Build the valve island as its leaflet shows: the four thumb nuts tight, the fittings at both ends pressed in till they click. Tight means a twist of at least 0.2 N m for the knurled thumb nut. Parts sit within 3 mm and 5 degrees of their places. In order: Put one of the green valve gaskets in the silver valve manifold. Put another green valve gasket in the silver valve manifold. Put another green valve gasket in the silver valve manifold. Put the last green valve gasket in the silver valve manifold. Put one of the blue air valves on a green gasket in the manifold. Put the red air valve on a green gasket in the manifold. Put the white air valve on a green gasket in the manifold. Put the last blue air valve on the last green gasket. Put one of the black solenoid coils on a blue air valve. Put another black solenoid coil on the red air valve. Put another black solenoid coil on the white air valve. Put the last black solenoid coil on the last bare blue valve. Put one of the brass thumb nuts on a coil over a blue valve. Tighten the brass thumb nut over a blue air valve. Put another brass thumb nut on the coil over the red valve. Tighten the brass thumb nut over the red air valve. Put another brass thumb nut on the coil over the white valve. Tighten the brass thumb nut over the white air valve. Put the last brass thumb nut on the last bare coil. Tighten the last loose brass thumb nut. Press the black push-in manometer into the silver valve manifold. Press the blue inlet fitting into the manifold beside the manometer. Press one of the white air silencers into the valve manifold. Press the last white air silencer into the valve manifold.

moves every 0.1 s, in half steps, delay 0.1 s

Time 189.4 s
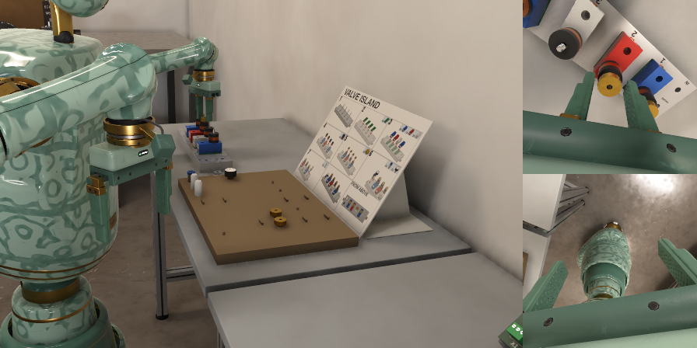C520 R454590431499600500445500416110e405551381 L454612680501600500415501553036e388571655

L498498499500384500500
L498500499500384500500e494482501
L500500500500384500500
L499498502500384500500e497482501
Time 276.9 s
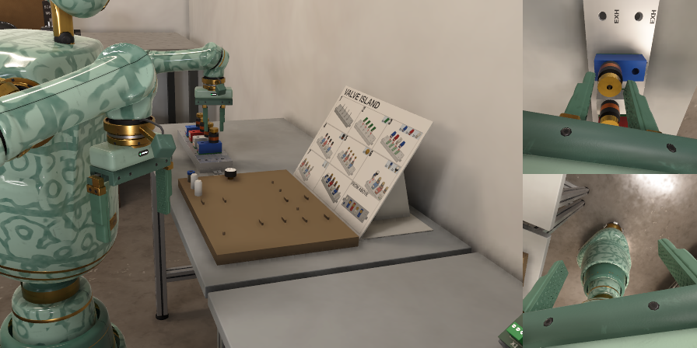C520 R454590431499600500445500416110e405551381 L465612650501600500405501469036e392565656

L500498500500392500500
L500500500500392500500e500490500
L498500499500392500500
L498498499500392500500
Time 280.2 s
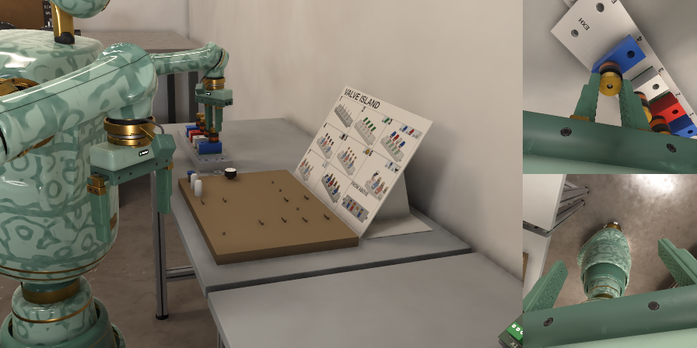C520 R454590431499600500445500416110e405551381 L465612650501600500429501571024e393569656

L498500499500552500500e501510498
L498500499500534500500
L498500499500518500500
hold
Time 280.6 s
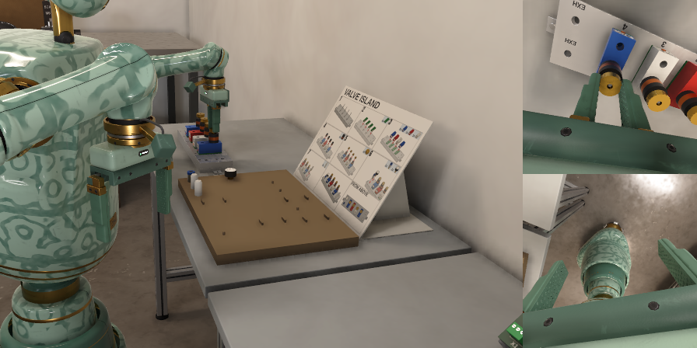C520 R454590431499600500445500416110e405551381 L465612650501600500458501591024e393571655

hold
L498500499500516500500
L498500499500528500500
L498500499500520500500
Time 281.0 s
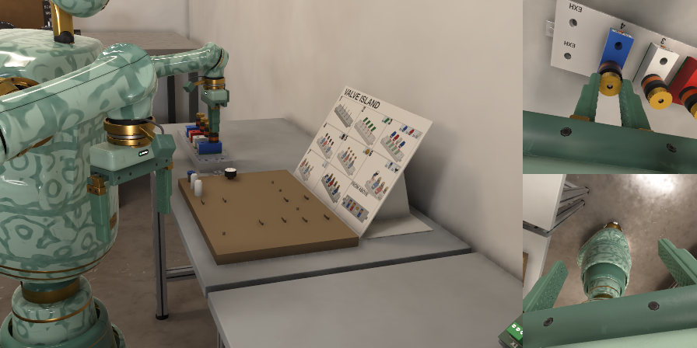C520 R454590431499600500445500416110e405551381 L465612650501600500465501594024e393571655

hold
L498500499499504502500
hold
hold
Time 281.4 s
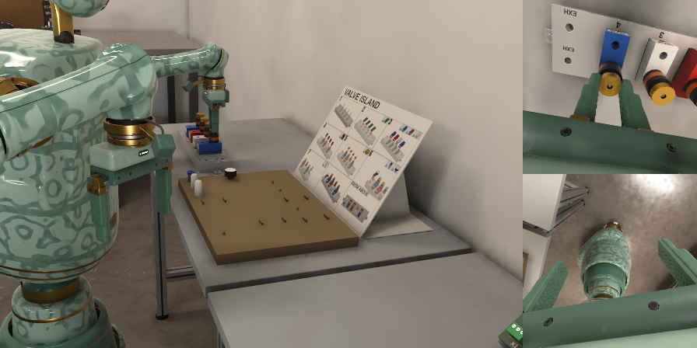C520 R454590431499600500445500416110e405551381 L465612650501600500470501595024e394571655

L498500499500502500514
hold
hold
hold
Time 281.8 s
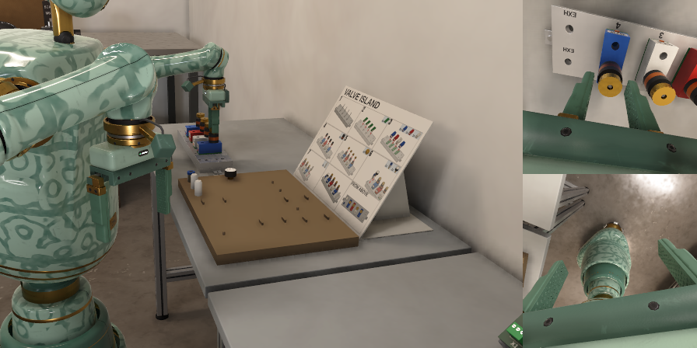C520 R454590431499600500445500416110e405551381 L464612649501600500471500596038e393571655

L500496500
L502486497
L504474491500494500500
L505472477500464500500e512486503
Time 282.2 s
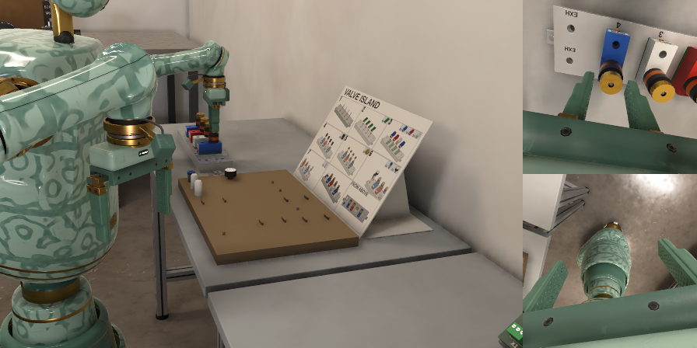C520 R454590431499600500445500416110e405551381 L465610649501600500470500596038e394570656

L509478465500430500509e518480505
L514488454500412500500e523474505
L516496446500406500500e526478505
L515500448498404499500e527480503
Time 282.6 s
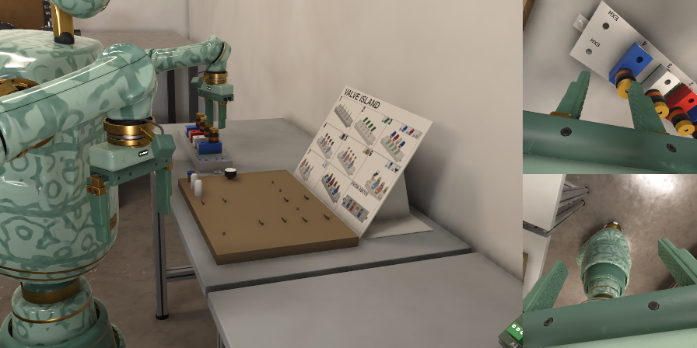C520 R454590431499600500445500416110e405551381 L468606639501600500420500560047e399565657

L514504449498402499500e527482503
L516506451498400499500e532482502
L516508446500400500500e535484501
L516512443500402500500
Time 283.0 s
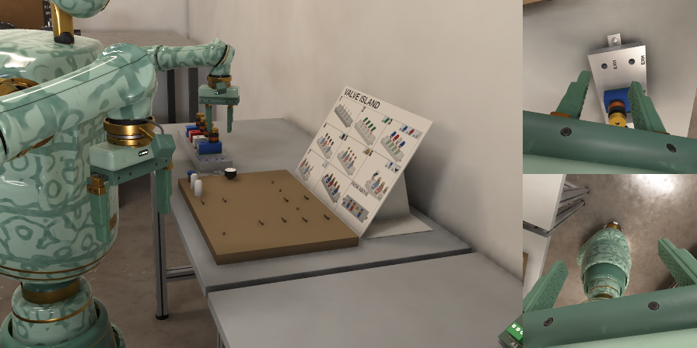C520 R454590431499600500445500416110e405551381 L471607628501600500401501489047e406561657

L517514442498402499500
L518518440498402499500
L519520438498402499500
L519520438498402499500
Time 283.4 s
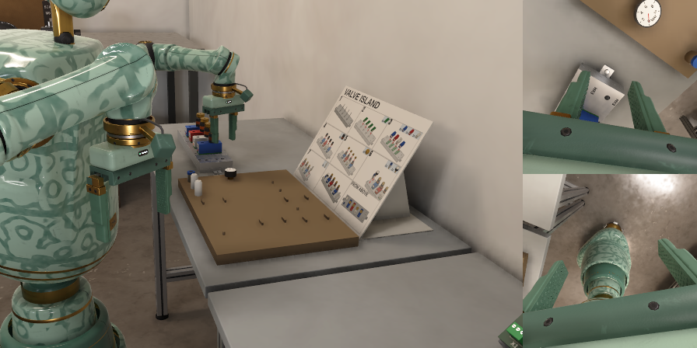C520 R454590431499600500445500416110e405551381 L476612614501600500435501424047e417558656

L517520442498400499500
L515518445498400499500
L514518447498404499500e553486485
L513516456498420499500
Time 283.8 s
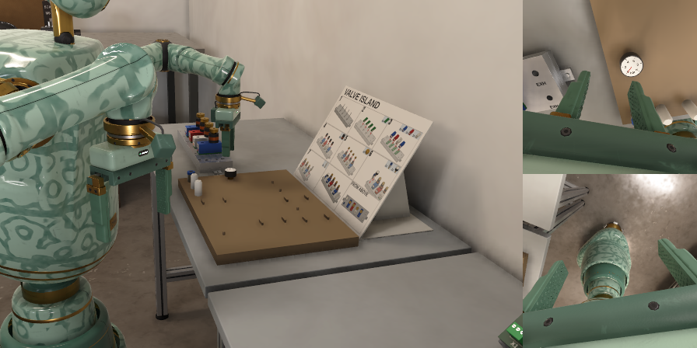C520 R454590431499600500445500416110e405551381 L479616603501600500495500400047e426557654

L511510469498440499500
L504506483497466501500
hold
hold
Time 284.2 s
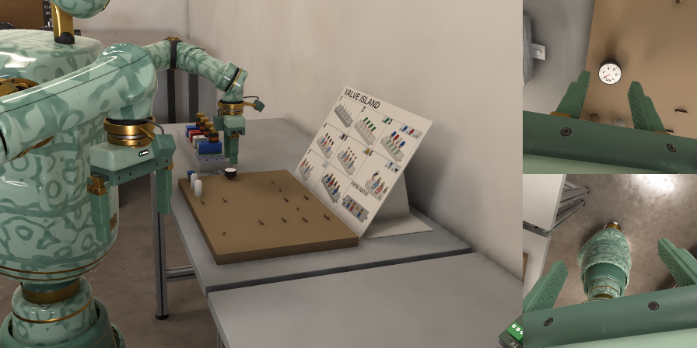C520 R454590431499600500445500416110e405551381 L481618597500600499533499406047e434555652

L498510499
L499524497
L498536499
L500542500
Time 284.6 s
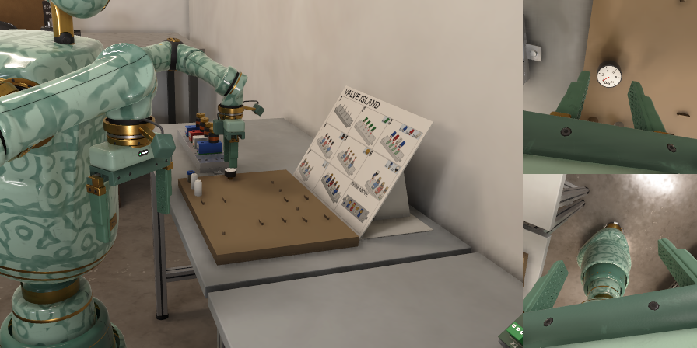C520 R454590431499600500445500416110e405551381 L481623597500600499532499405047e434556651

L500534500
L498522499
L498510499
hold
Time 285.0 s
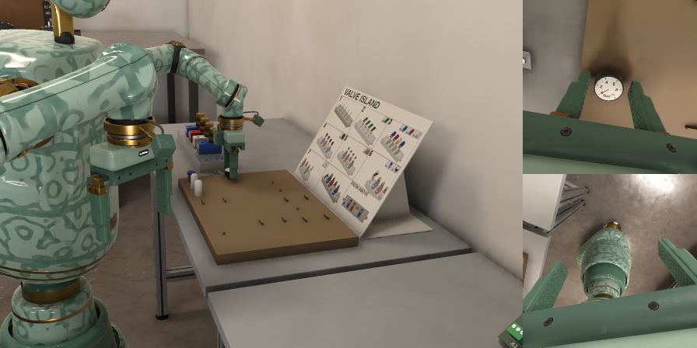C520 R454590431499600500445500416110e405551381 L481628597500600499532499405047e435558651

hold
L499500502501500498460
L499500502501500498460
L500498500500500500467
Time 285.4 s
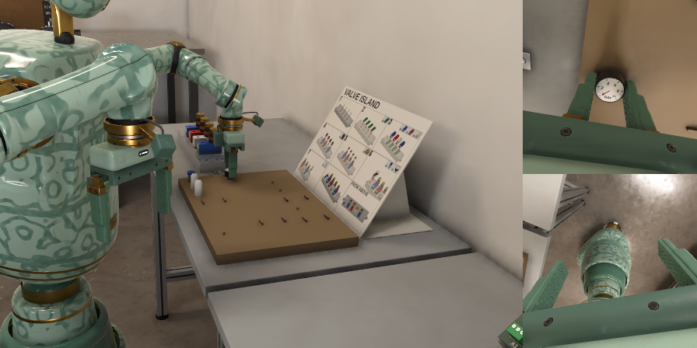C520 R454590431499600500445500416110e405551381 L481628597501600500532500405031e435558651

hold
hold
hold
L498486499
L498466499
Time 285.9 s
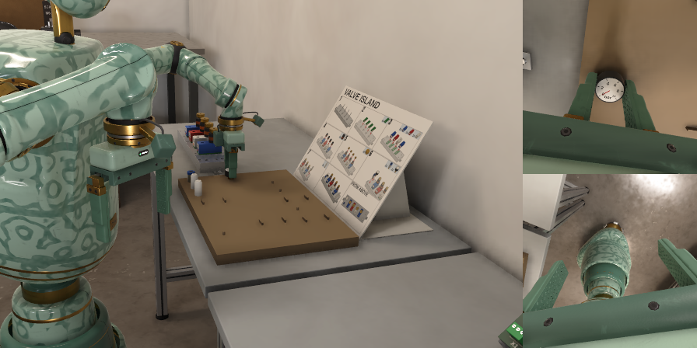C520 R454590431499600500445500416110e405551381 L481628597501600500532500405031e435558651

L499438502
L496418509
L488422540
L479434572
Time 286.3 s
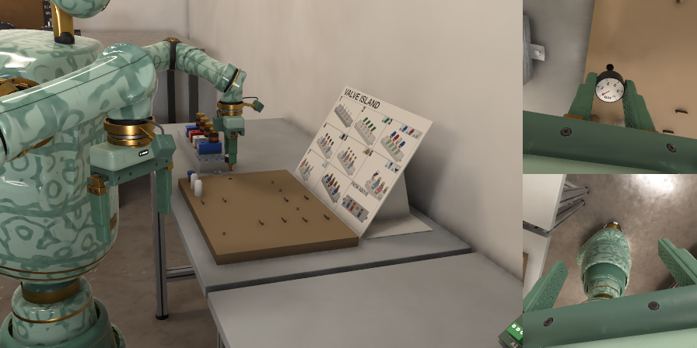C520 R454590431499600500445500416110e405551381 L480614599502600499532499405031e429555653

L472448597
L469458609
L466466614
L464474616
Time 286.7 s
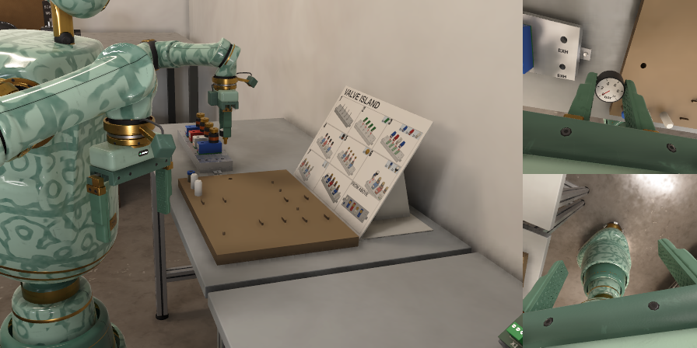C520 R454590431499600501445500416110e405551381 L474603620502600499532498405031e409559657

L466482617e435530498
L465488618e446530495
L466494621e451528494
L464500620e461522494
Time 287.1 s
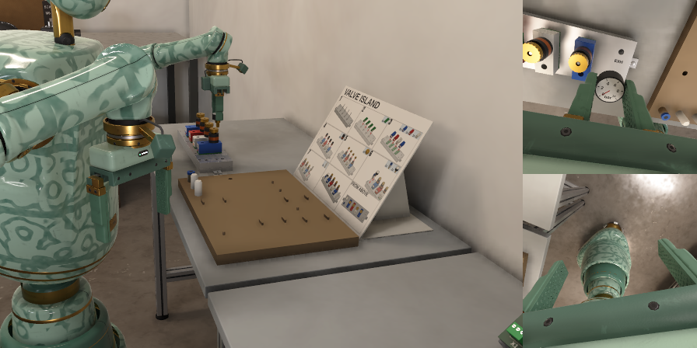C520 R454590431499600501445500416110e405551381 L467599645502600499532498405031e396566657

L463502617e472508496
L465500618
L464500620
L464500620
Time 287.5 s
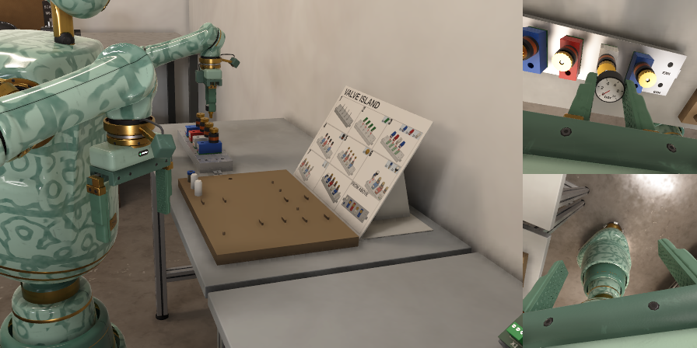C520 R454590431499600501445500416110e405551381 L459599671501600498532498405031e391567656

L464500620
L465500618
L465500616
L467504608
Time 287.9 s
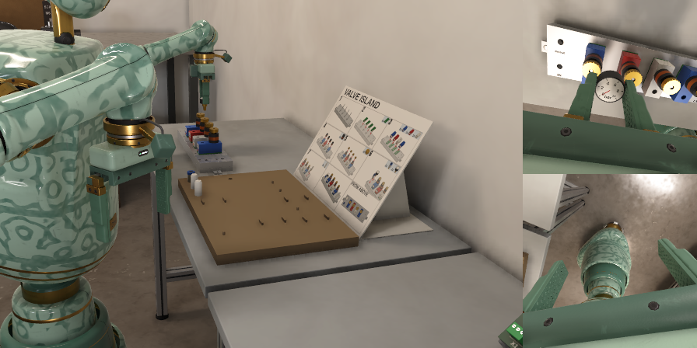C520 R454590431499600500445500416110e405551381 L451600697502600498532498405031e396565657

L475526582
L484552554e520508499
L491574528504500501500
L496586509
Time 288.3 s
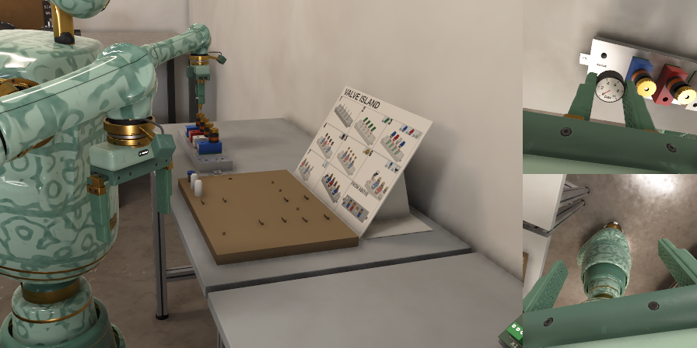C520 R454590431499600500445500416110e405551381 L447606711501600498532498405031e402565657

L496568502
L497542501
L498520499
L500506500
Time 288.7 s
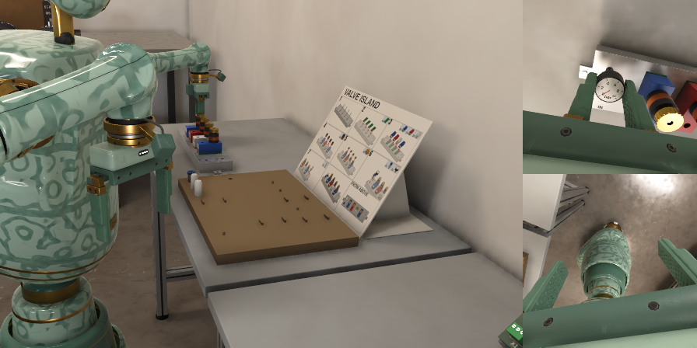C520 R454590431499600500445500416110e405551381 L446621713501600500532499405031e400568657

hold
hold
hold
L497502501
L496506499
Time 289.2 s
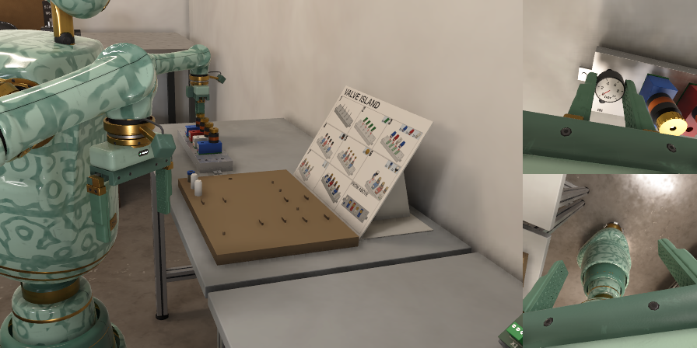C520 R454590431499600500445500416110e405551381 L446621713501600500532499405031e400568657

L498508499
L500508500
L500510500
L498510499
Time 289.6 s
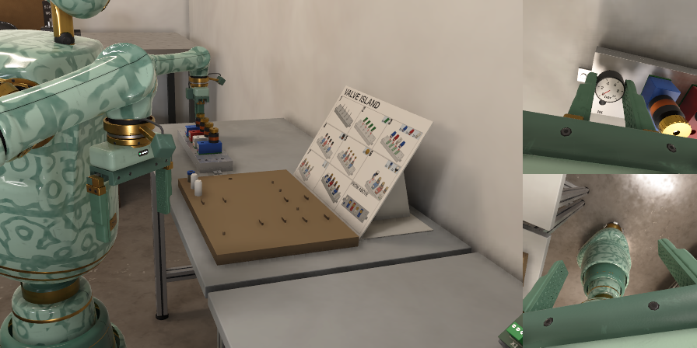C520 R454590431499600500445500416110e405551381 L446623713501600500532500405031e400568657

L498510499
L498510499
L500508500
L500504500
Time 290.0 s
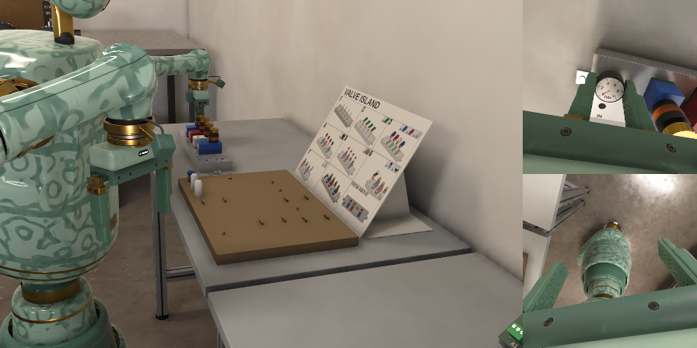C520 R454590431499600500445500416110e405551381 L446626712501600500532500405031e400568657

hold
hold
L497506501e501510498
L500512500
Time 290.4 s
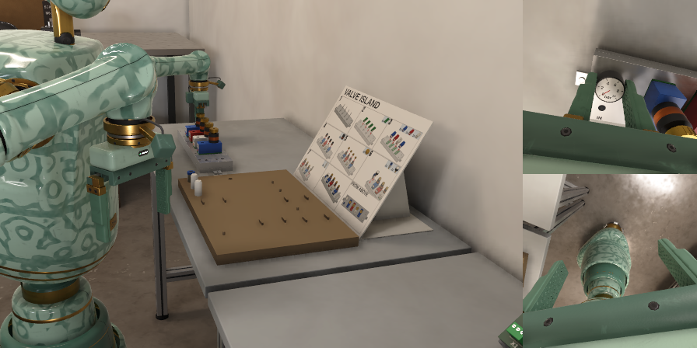C520 R454590431499600500445500416110e405551381 L446626713501600500532500405031e400568657

L500516500
L499522502
L497522501499500502500
hold
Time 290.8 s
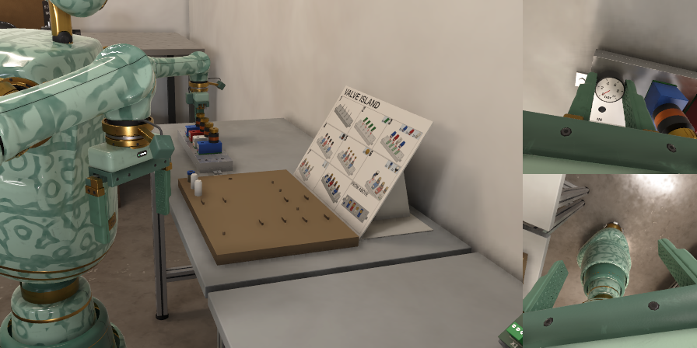C520 R454590430499600501445500416110e405551381 L446627713501600500532500405031e401569656

L497510501
L497502501
L498496499
L498492499
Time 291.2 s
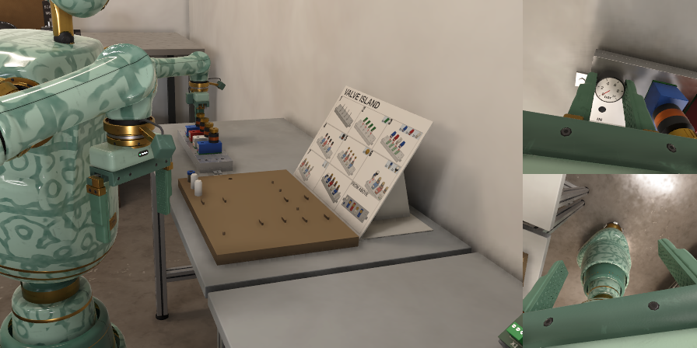C520 R454590431499600500445500416110e405551381 L446627713501600500532500405031e400569656

hold
hold
L498498499500500500500
hold
hold
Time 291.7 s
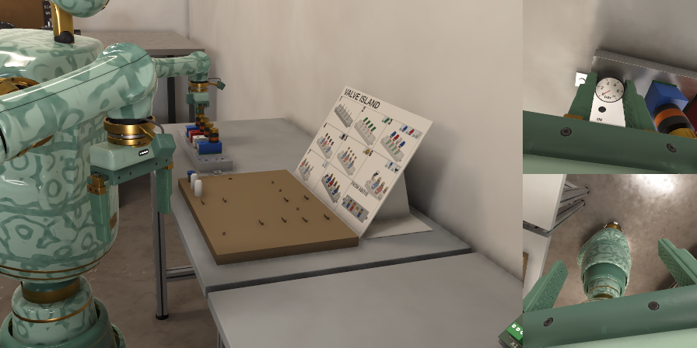C520 R454590431499600500445500416110e405551381 L446627713501600500532500405031e400569656

hold
L498498499500500500513
hold
L498496499
L500482500
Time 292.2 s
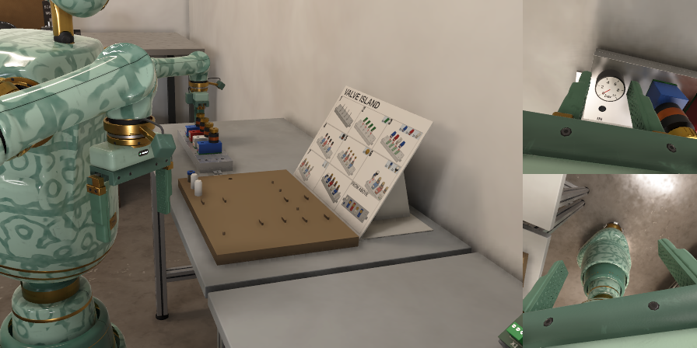C520 R454590431499600500445500416110e405551381 L446627712501600500532500405044e400569656

L499462502
L498434499
L498410499
L500418500499500502500
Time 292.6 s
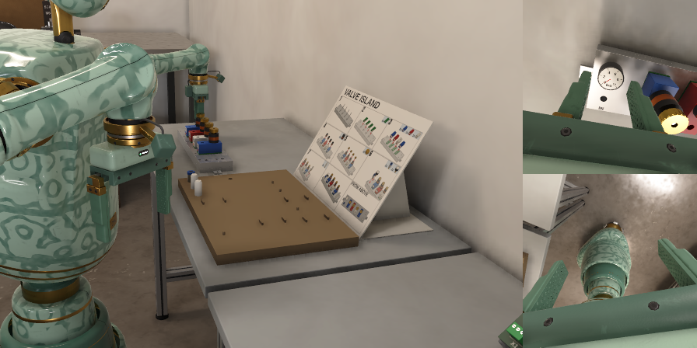C520 R454590431499600500445500416110e405551381 L446618713501600500532500405044e399568657

L500444500
L500472500
L500490500
hold
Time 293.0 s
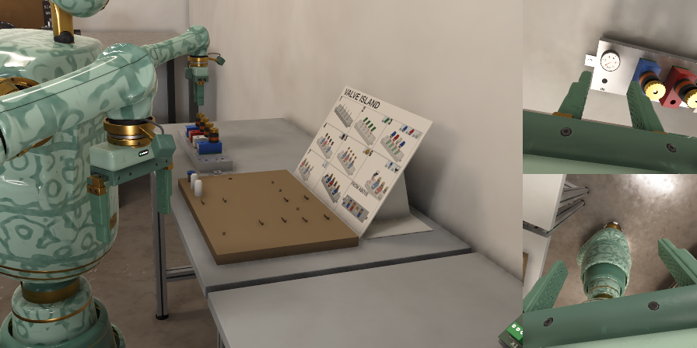C520 R454590431499600500445500416110e405551381 L446605713501600500532499405044e401564657

hold
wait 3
L501500498
hold
hold
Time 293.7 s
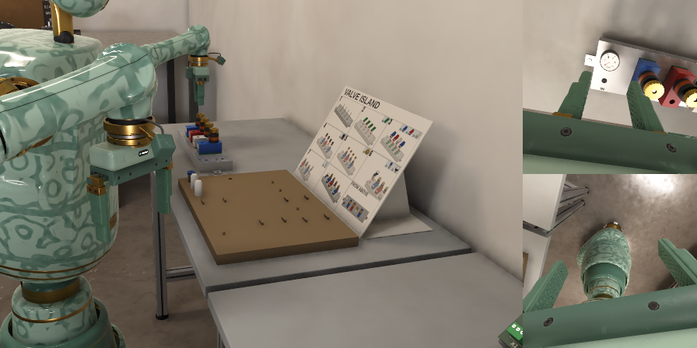C520 R454590431499600500445500416110e405551381 L446605712501600500532499405044e401564657

hold
B493500500
B479500499
B466501499
B461501500
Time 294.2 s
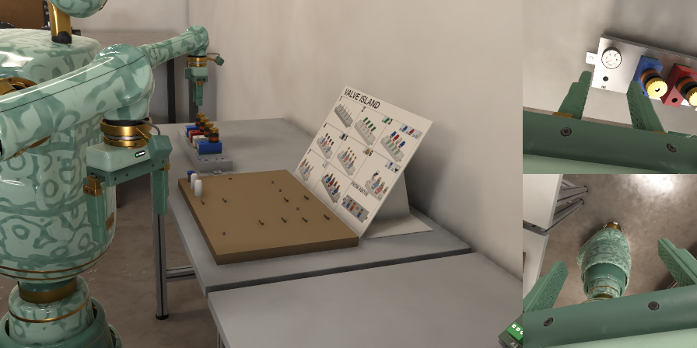C520 R451590431498600500445499416110e400551381 L443606712500600500532500405044e397564657

B465501500
B479501499
hold
hold
